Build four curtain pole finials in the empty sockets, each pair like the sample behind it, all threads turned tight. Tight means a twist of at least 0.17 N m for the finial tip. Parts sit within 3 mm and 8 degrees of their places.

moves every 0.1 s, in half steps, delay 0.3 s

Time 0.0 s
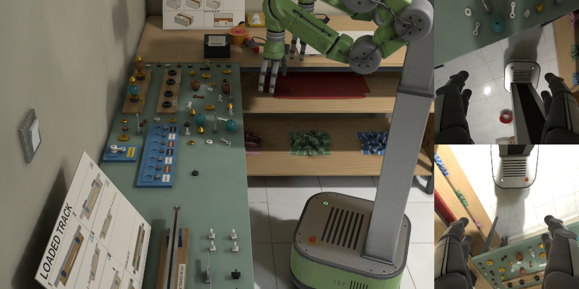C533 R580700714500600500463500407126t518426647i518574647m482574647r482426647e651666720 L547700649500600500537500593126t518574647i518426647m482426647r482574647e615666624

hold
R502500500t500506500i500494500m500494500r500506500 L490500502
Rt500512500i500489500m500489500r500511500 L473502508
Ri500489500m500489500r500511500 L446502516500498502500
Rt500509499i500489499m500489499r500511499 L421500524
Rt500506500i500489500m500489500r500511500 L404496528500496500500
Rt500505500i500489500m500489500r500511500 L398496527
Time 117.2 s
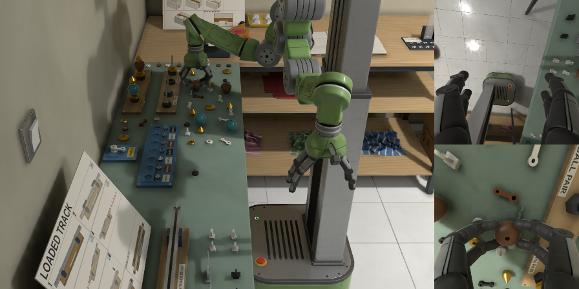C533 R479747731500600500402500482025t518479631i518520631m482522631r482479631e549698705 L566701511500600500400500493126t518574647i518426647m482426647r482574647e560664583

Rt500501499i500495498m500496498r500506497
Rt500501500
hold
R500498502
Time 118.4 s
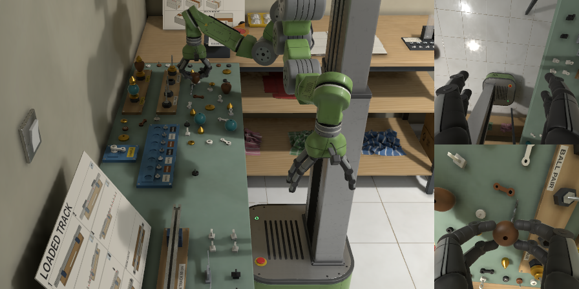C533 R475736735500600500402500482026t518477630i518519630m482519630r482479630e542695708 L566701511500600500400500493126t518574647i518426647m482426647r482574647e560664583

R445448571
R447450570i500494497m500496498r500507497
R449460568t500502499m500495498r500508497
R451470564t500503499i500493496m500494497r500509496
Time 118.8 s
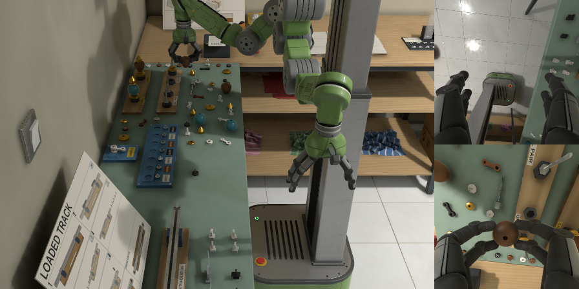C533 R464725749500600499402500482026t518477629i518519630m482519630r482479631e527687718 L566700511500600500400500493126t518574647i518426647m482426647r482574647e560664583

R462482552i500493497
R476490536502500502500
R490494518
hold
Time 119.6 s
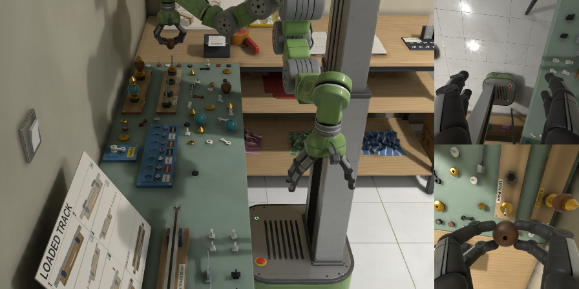C533 R451717766500600500402500482026t518477629i518519630m482519630r482479631e513678729 L566700511500600500400500493126t518574647i518426647m482426647r482574647e560664583

R502500500
R502500498
R502500498
hold
Re504472498
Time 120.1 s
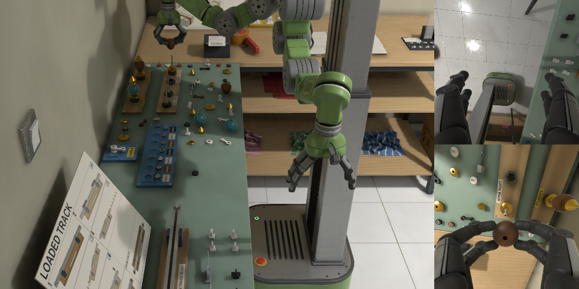C533 R451717766500600500402500482026t518477629i518519630m482519630r482479631e513679728 L566700511500600500400500493126t518574647i518426647m482426647r482574647e560664583

Re504472498
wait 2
R506506488
R508514478
R508520480
R504518490
R504518496
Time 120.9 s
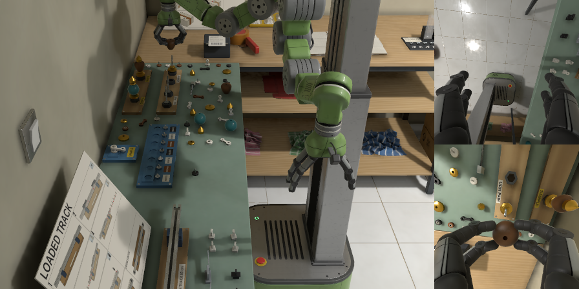C533 R451718764500600500402500482026t518477629i518519630m482519630r482479631e515680727 L566700511500600500400500493126t518574647i518426647m482426647r482574647e560664583

R502516500
R502518500
R502522500
R500536500
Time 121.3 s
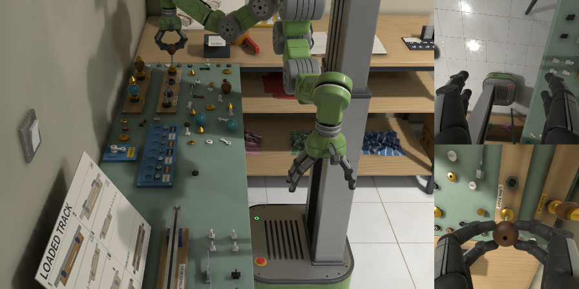C533 R452722762500600500402500482026t518477629i518519630m482519630r482479631e516682726 L566700511500600500400500493126t518574647i518426647m482426647r482574647e560664583

R500548500
R502544500
R502532500t500502499i500494497m500496498r500506497
R502516500t500501499i500498499m500499499r500502499
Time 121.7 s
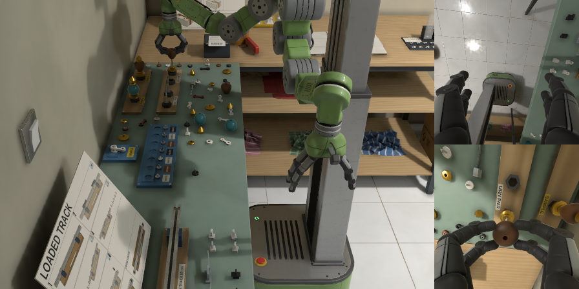C533 R452729762500600500402500482026t518477629i518519630m482518629r482479630e517684725 L566700511500600500400500493126t518574647i518426647m482426647r482574647e560664583

R502504500t500499500i500501500m500501500r500499500
Rt500498500m500502500r500498500
Rt500497500i500502500m500502500r500497500
Rt500497500i500503500m500503500r500497500
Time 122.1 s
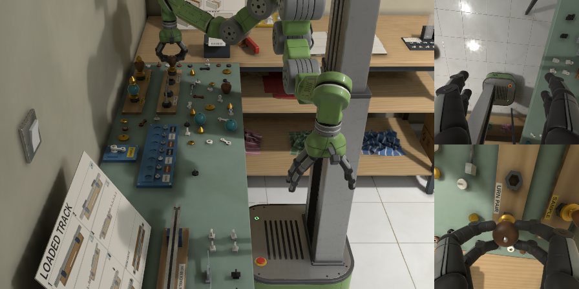C533 R452735762500600500402500482026t518477629i518519630m482518629r482479630e518685725 L566700511500600500400500493126t518574647i518426647m482426647r482574647e560664583

Rt500497500i500503500m500503500r500497500
Rt500499500i500504500m500504500
Rt500500501m500503501
Rt500501501m500503501
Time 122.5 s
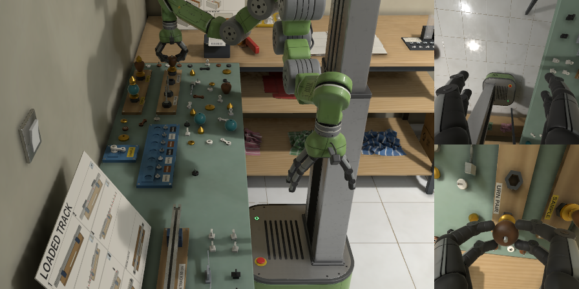C533 R452734762500600500402500482031t518474629i518521630m482521629r482477630e518685725 L566700511500600500400500493126t518574647i518426647m482426647r482574647e560664583

hold
hold
R502484500
R506468496500502500500t500504500i500498500m500497500r500503500
R514456484500504500500t500503499m500497499r500503499
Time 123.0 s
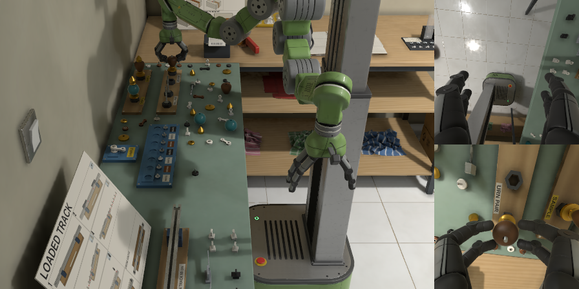C533 R452734762500600500402500482035t518474630i518525630m482525630r482475631e518685725 L566700511500600500400500493126t518574647i518426647m482426647r482574647e560664583

R526458468500506500500t500505499i500494498m500494498r500506498
R540472448500512500500t500499500i500500501m500499500r500501500
R555494433500516500500t500501500i500497499m500497499r500503499
R561520425498518498500t500500501i500501501m500501501r500499501
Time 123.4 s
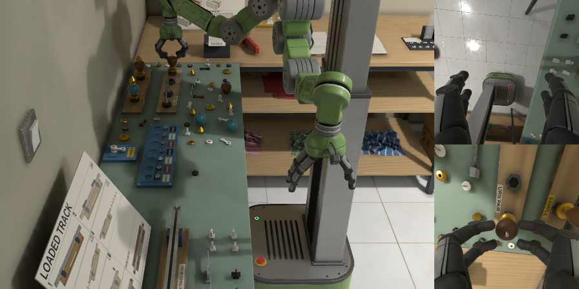C533 R453728760499600500401500483031t518477630i518524630m482523630r482477630e519686723 L566700511500600500400500493126t518574647i518426647m482426647r482574647e560664583

R561536427498518498500i500498500m500498500r500502500
R555544433498516498500i500501501m500501501r500499501
R549546440500512500500
R536538454500510500500
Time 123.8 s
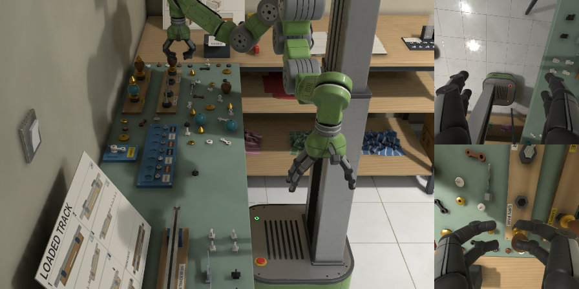C533 R464728746499600500400499495028t518478630i518521630m482521630r482479630e532692714 L566700511500600500400500493126t518574647i518426647m482426647r482574647e560664583

R526526468498508500500
R514512484
hold
hold
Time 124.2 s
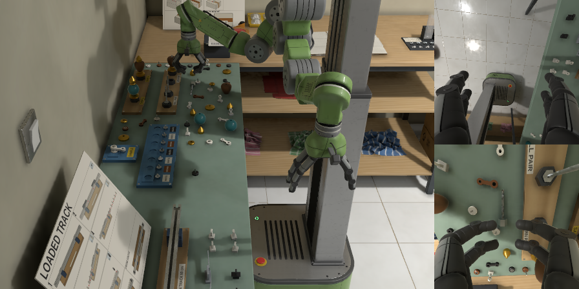C533 R473736735499600501400499504028t518478631i518522631m482521630r482478630e542697708 L566701511500600500400500493126t518574647i518426647m482426647r482574647e560664583

R500500502
R500504502
R500524502500502500500
R500544502500504500500
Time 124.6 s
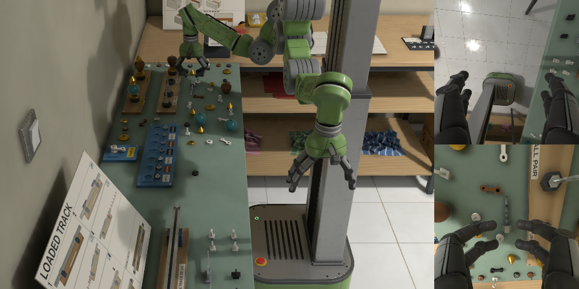C533 R474738734499600500400499505028t518478631i518522631m482521630r482478630e543697707 L566700511500600500400500493126t518574647i518426647m482426647r482574647e560664583

R500552500
R502548500
R502536500
R502526502
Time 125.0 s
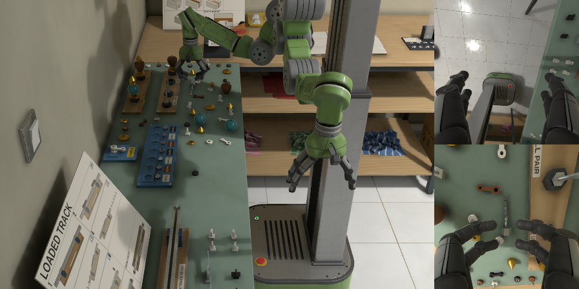C533 R474744734500600500400500506028t518478631i518522631m482521630r482478630e544698707 L566701511500600500400500493126t518574647i518426647m482426647r482574647e560664583

R502520502
R502514500
R502508500
hold
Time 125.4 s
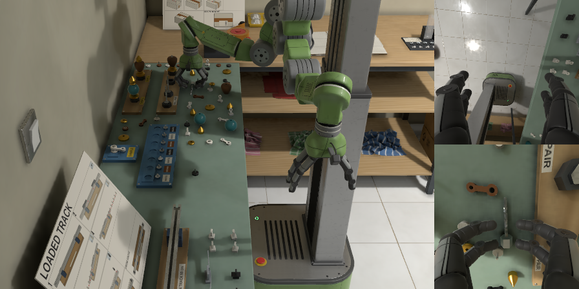C533 R474751734500600500400500506028t518478631i518522631m482521630r482478630e545699706 L566700511500600500400500493126t518574647i518426647m482426647r482574647e560664583

hold
Rt500503500i500497500m500498500r500503500
Rt500505500i500495500m500495500r500505500
Rt500505500
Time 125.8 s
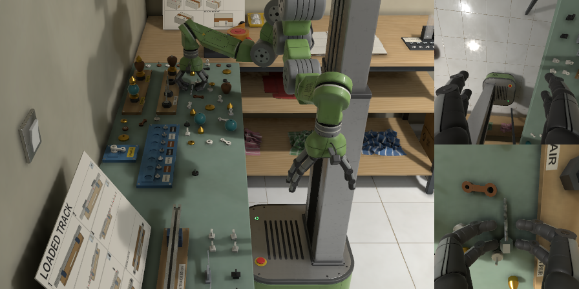C533 R474753734500600500400500506028t518478631i518522631m482521630r482478630e545699706 L566700511500600500400500493126t518574647i518426647m482426647r482574647e560664583

Ri500495500m500495500r500505500
Rt500502500i500495500m500500501r500500501
Rt500502500m500501500r500499500
Rt500503500
Rt500500499i500498499m500496498r500504498
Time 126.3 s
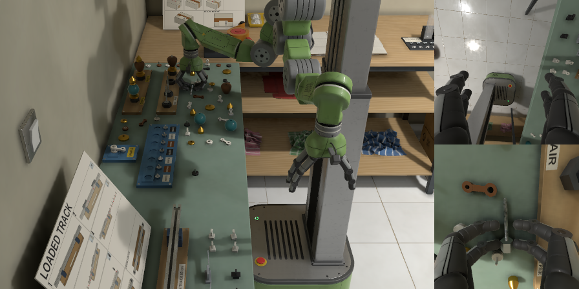C533 R474753734499600500400499506018t518483631i518517631m482518631r482482631e545699706 L566700511500600500400500493126t518574647i518426647m482426647r482574647e560664583

Rt500501498i500496497m500492497r500508497
Rt500503498i500492496m500489496r500511496
Rt500503498m500490496r500510496
Ri500496498
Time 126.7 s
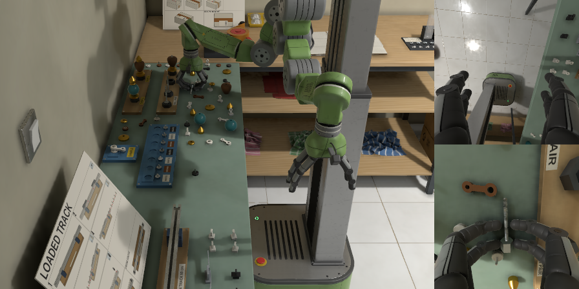C533 R474753734499600500400499506012t518485630i518513630m482518630r482482631e545699706 L566700511500600500400500493126t518574647i518426647m482426647r482574647e560664583

hold
hold
hold
hold
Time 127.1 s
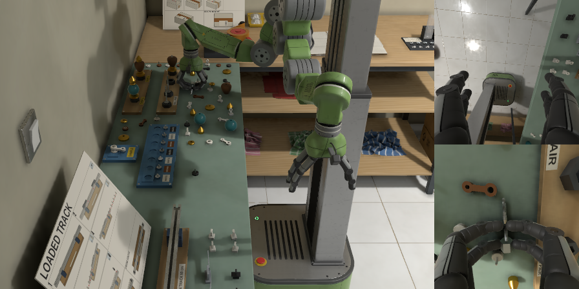C533 R474753734499600500400500506004t518488628i518508627m482516630r482483631e545699706 L566700511500600500400500493126t518574647i518426647m482426647r482574647e560664583

R502490500
R502478500500498500500
R502464500500494500500
R502454498500488500500
R502444488500472500500
R504444476500454500500
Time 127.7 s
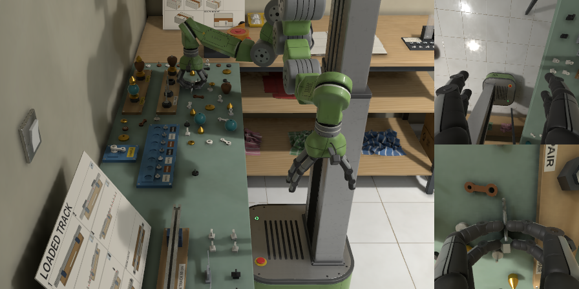C533 R474750734500600500400500505004t518488628i518508627m482516630r482483631e545698706 L566700511500600500400500493126t518574647i518426647m482426647r482574647e560664583

R504462466500440498500
R504480462500434498500i500499500
R504490462500430500500
R504494462500430500500
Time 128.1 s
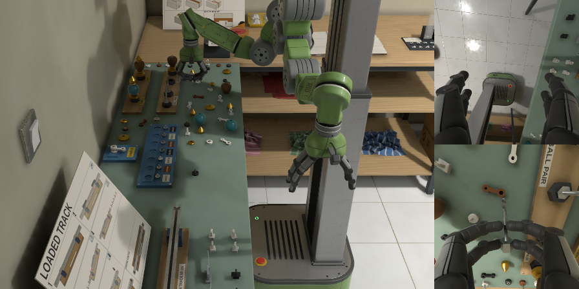C533 R474739730499600500402499481004t518488628i518508627m482516630r482483631e545697706 L566700511500600500400500493126t518574647i518426647m482426647r482574647e560664583

R502494462500430500500
R504496462498430498500m500492496
R504496462498432498500
R506496458498432498500
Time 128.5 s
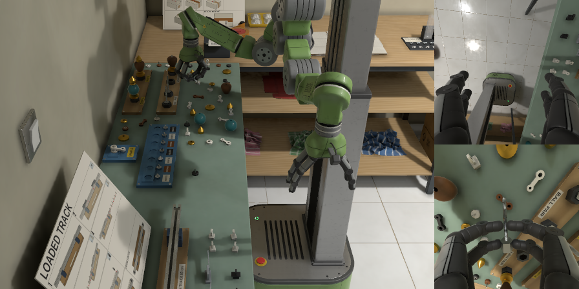C533 R475737722500600500423500436004t518488628i518508628m482516630r482483631e547697704 L566701511500600500400500493126t518574647i518426647m482426647r482574647e560664583

R506498458498432498500r500509496
R504498458498432498500
R504500458498432498500
R502500458500432498500
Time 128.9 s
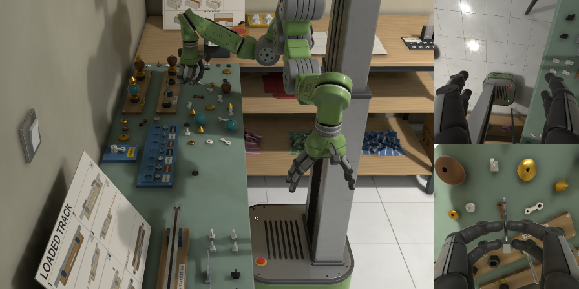C533 R476736713501600500463500407004t518488628i518508628m482516630r482483631e548696703 L566701511500600500400500493126t518574647i518426647m482426647r482574647e560664583

R502498456500430498500
R500498456500430498500
R498498456498430498500
R498500456500432498500
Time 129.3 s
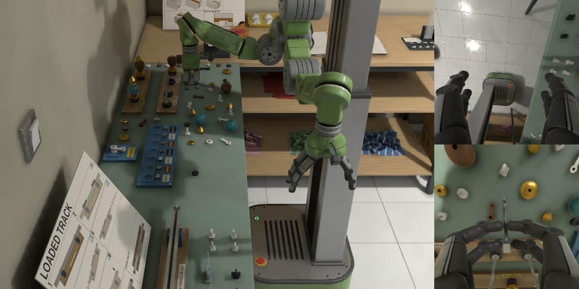C533 R476736704503600501512500401004t518488628i518508628m482516630r482483631e548694702 L566701511500600500400500493126t518574647i518426647m482426647r482574647e560664583

R496498456500432498500
R496498454500432498500
R494498454500430500500
R494498452500430500500
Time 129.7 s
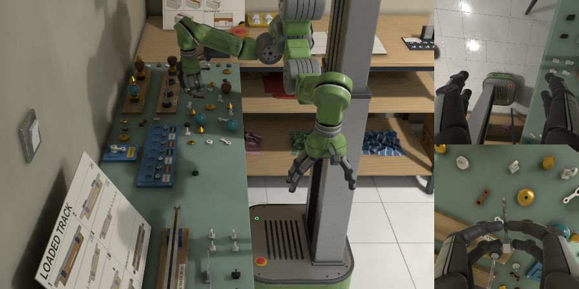C533 R476736695504600503559500419004t518488628i518508628m482516630r482483631e547693700 L566701511500600500400500493126t518574647i518426647m482426647r482574647e560664583

R494498450502432500500
R492498450502432500500
R492500450500432500500
R492498448500432500500
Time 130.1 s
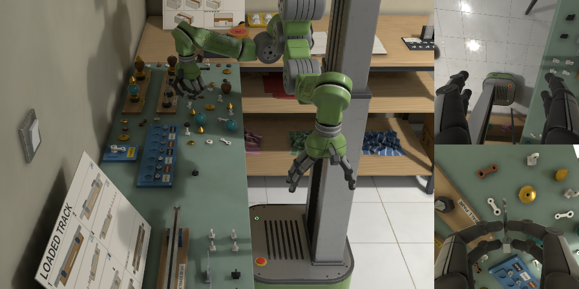C533 R474736685503600506591500458004t518488628i518508628m482516630r482483631e545691698 L566701511500600500400500493126t518574647i518426647m482426647r482574647e560664583

R492498448502432500500
R493498446502432500500
R495498444500432502500
R495498446500436502500
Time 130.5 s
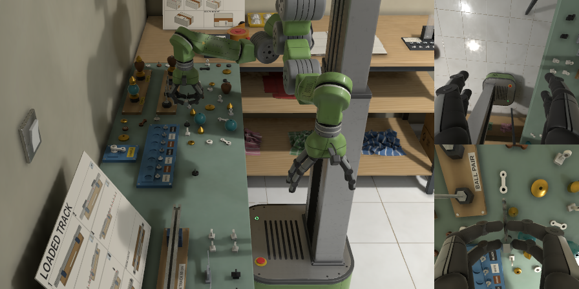C533 R472736674500600508600500507004t518488628i518508628m482516630r482483631e542690695 L566701511500600500400500493126t518574647i518426647m482426647r482574647e560664583

R496498466500460502500
hold
R502500502500498500500
hold
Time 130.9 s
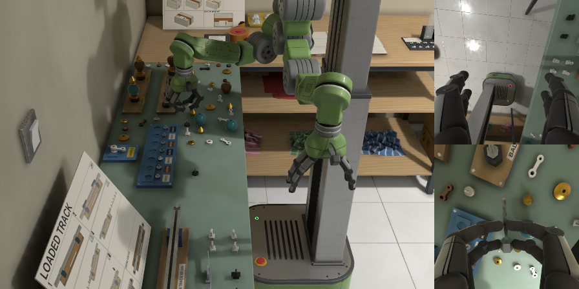C533 R470736662496600509586499551004t518488628i518508628m482516630r482483631e540689692 L566701511500600500400500493126t518574647i518426647m482426647r482574647e560664583

hold
hold
R502498502
R504498488502488502500
